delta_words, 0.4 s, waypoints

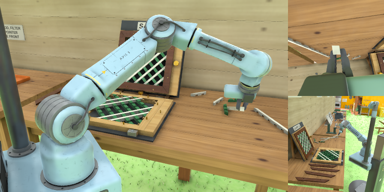R 374 363 801, 8 93 35, -97 0 23, 11. Base. Camera 524, 0 37 93, 100 0 0

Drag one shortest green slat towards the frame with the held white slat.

R left 114 up 1 away 3 tipaway 0 close 11 B500500500
